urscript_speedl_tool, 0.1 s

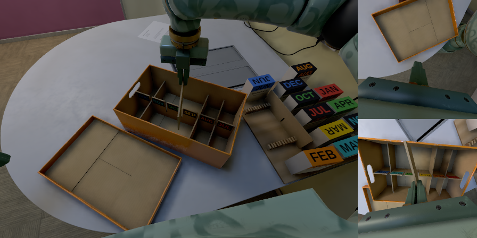R 13 334 350, 0 100 0, 99 0 -11, 3. L -367 321 107, 25 97 -3, 45 -14 -88, 0. Base. Head -11 57. Camera 545, 0 84 54, 100 0 0

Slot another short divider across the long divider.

speedl(in_tool([-0.001, 0.000, 0.060, 0.01, 0.09, 0.09]), a=5) # right
rq_move(255) # right
speedl(in_tool([0.000, 0.000, 0.000, 0.00, 0.00, 0.00]), a=5) # left
rq_move(255) # left
set_base([0.000, 0.000, 0.00])
set_head([0.00, 0.00])
